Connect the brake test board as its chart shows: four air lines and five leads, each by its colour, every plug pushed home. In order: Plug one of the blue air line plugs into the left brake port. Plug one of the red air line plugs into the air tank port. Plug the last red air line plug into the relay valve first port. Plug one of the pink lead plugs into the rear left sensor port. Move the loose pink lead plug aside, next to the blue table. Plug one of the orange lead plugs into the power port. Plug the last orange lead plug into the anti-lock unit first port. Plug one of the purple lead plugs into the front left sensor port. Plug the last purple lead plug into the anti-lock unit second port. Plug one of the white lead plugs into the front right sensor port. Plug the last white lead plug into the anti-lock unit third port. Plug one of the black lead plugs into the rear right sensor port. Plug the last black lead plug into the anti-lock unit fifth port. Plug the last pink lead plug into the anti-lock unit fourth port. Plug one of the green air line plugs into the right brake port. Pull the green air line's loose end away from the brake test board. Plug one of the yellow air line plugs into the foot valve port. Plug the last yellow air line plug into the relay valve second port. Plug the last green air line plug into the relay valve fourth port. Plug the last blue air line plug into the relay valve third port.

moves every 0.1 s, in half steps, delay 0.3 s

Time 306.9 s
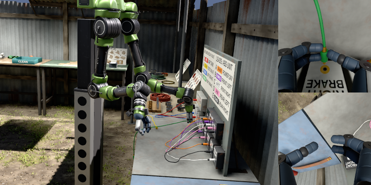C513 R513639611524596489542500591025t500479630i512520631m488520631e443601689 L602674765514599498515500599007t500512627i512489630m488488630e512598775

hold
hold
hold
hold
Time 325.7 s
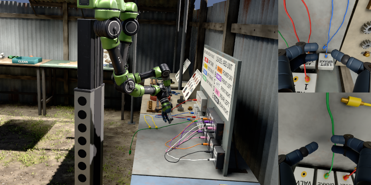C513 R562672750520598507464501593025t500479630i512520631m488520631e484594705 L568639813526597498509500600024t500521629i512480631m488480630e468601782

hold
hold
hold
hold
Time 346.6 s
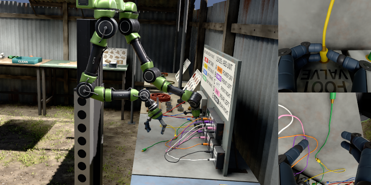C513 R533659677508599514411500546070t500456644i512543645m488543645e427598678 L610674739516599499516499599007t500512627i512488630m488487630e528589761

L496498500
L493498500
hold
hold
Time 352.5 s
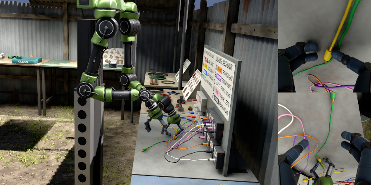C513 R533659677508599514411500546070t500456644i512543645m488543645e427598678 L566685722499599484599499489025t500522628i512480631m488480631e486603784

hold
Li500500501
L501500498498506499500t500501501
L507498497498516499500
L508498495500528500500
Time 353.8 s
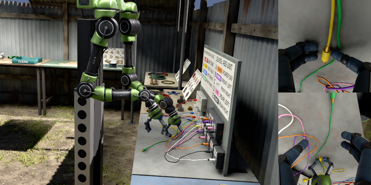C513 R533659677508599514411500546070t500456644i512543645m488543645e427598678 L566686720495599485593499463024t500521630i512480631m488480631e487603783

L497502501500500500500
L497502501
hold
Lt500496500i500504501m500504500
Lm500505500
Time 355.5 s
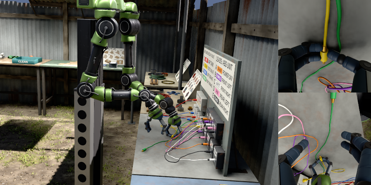C513 R533659677508599514411500546070t500456644i512543645m488543645e427598678 L566687720494599485592500461007t500512627i512489630m488487630e487603783

L506374536500452500500
L507360549500436500500
L511354558500428500500
L513352562500424500500
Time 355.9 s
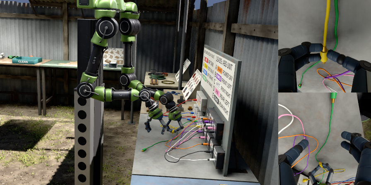C513 R533659677508599514411500546070t500456644i512543645m488543645e427598678 L567676722495599485595500469007t500512627i512489630m488487630e485603784

L514354568500422500500
L517356574502422501500
L522364582502422501500
L531378594502422501500
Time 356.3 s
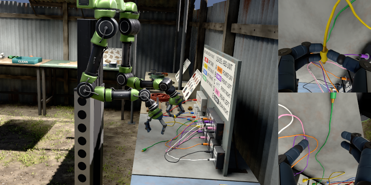C513 R533659677508599514411500546070t500456644i512543645m488543645e427598678 L569651731502599483599500510007t500512627i512489630m488487630e480603788

L540400607502422501500
L552444621502422501500
L562490628502424501500
L567536627502424501500
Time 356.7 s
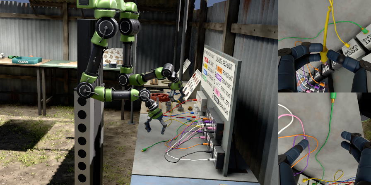C513 R533659677508599514411500546070t500456644i512543645m488543645e427598678 L573629746509599486585500553007t500512627i512489630m488487630e482603786

L572564620502424501500
L577578607502424501500
L581578593502430501500
L579560566502448501500
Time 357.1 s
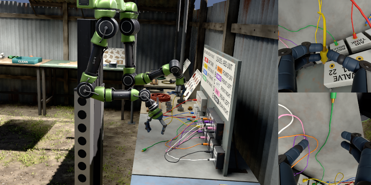C513 R533659677508599514411500546070t500456644i512543645m488543645e427598678 L584628767513599490553501585007t500512627i512489630m488487630e490603783

L570538539503470499500
L546518517503486499500
hold
L503500502
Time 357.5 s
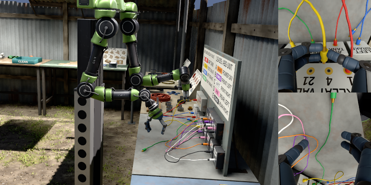C513 R533659677508599514411500546070t500456644i512543645m488543645e427598678 L598640781515599496518501598007t500512627i512489630m488487630e501601781

hold
hold
hold
L513498498500498500500
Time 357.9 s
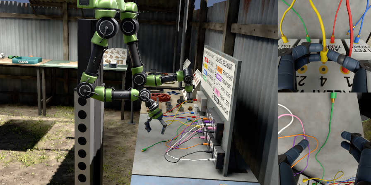C513 R533659677508599514411500546070t500456644i512543645m488543645e427598678 L602641782515599498514500599007t500512627i512489630m488487630e507600781

L524496496500494500500
L526496495
L524498496
L520498498
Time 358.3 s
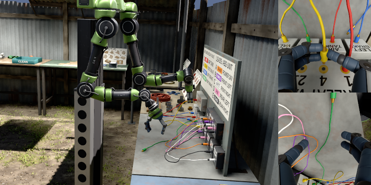C513 R533659677508599514411500546070t500456644i512543645m488543645e427598678 L603641782515599498514500599007t500512627i512489630m488487630e508600781

L517498499
L516498501
L517496499
L520496498
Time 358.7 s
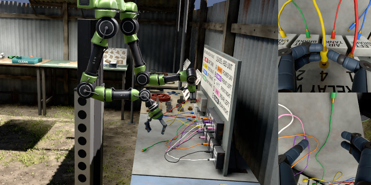C513 R533659677508599514411500546070t500456644i512543645m488543645e427598678 L608641781515599498512500599007t500512627i512489630m488487630e513598780

L524496499500500500500
L527496498
L527494498
L524492499
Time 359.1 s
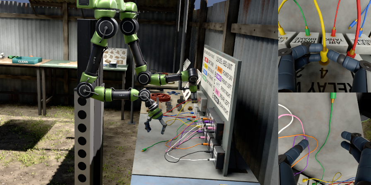C513 R533659677508599514411500546070t500456644i512543645m488543645e427598678 L610641781515599498512500599007t500512627i512489630m488487630e515597779

hold
L517496499
L514500500
L510500499
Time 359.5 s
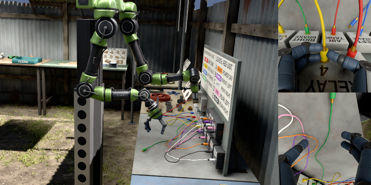C513 R533659677508599514411501546070t500456644i512543645m488543645e427598678 L612641781514599498512500599007t500512627i512489630m488487630e518596779

L503498499
L498498499
L496498500
L496498500
L496498500
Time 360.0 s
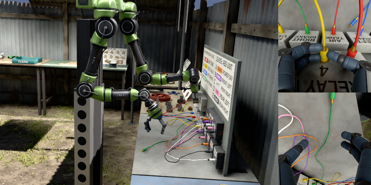C513 R533659677508599514411501546070t500456644i512543645m488543645e427598678 L612641781515599498512500599007t500512627i512489630m488487630e518596779

hold
hold
hold
L496498500
L494498499
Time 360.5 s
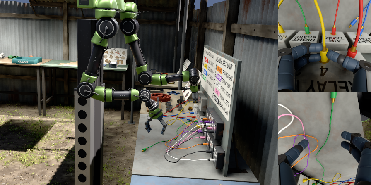C513 R533659677508599514411500546070t500456644i512543645m488543645e427598678 L612641781515599498512500599007t500512627i512489630m488487630e517597779

hold
L493498500
hold
hold
L496498500
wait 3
R490492478501514498500t500507491i500493491m500493491 Lt500485490i500513492m500514492
R483484452501532498500t500512486i500488486m500488486 L494496499t500493496i500506496m500507496
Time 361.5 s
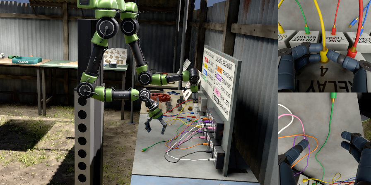C513 R533659677508599514411500546070t500456644i512543645m488543645e427598678 L612641781515599498512500599007t500512627i512489630m488487630e517597779

R472474419504554498500t500512487i500489487m500489487 L474484496t500504501i500496499m500498499
R465466396504570498500t500511493i500490493m500490493 L451474488500504500500t500509502i500492500m500493500
R460462379505580496500t500510497i500491497m500490497 L425474465500518500500t500510503i500491501m500492501
R458458370503586495500t500506499i500494499m500494499 L413484439501532498500t500507502m500494501
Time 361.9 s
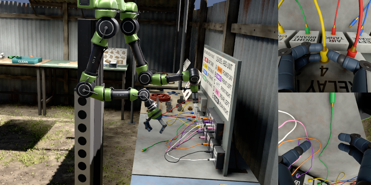C513 R532658672510599514416500555051t500465634i512533635m488533635e426598679 L612641781515599498512500599008t500512627i512488630m488487630e517597779

R457458368502590497500t500506500i500495500m500495500 L408500417501546498500i500497501
R458458366500590496500t500502499i500499500m500499500 L407512403500554500500t500501500
R460456367500590496500t500509496i500494498m500494498 L411524393498558499500t500499500
R459458369499590494500t500502499i500498500m500499500 L411530389498560499500t500499500
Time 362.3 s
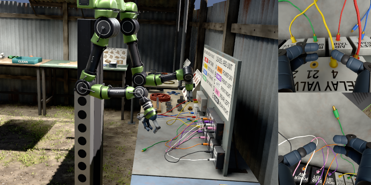C513 R526652652518598511450500587032t500475630i512524631m488524630e424597687 L600637775515599497523500597024t500522630i512480630m488480631e507600779

R460458371499588494500t500507497i500494498m500495498 L409534385498560499500
R462460380498582496500t500498502i500500501m500500501 L408534382498562499500
R468466400498568496500 L409534380498562499500
R475474423498554499500 L409536380496562500500
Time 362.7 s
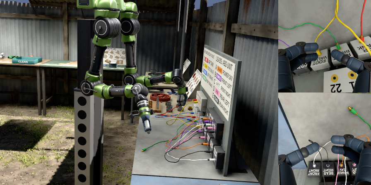C513 R519645629524597501501499600022t500481628i512520630m488520630e431598692 L585642756514599492554499584024t500521630i512480631m488480631e492602781

R485484456498532499500t500498501 L409536380496562500500
R492492479 L409536380496562500500
R496496495 L411536379497564501500
L411536379497564501500
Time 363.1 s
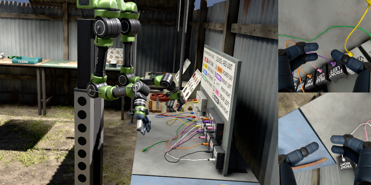C513 R514639613525596491539499592023t500480629i512520631m488520630e442601690 L569648736511599487581499559024t500521630i512480631m488480631e483603786

L411538379497564501500
L411536379496562500500
L411536379496562502500
L411536379496562502500
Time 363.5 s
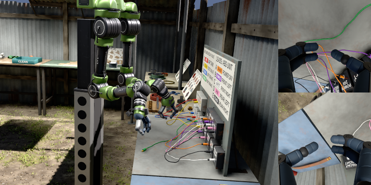C513 R513639611524596489542499591024t500479629i512520631m488520630e443601689 L554654715505599484597499525024t500521630i512480631m488480631e482603788

L414536381496562502500
L416538385496560502500
L420538389496558502500
L424538394496554502500
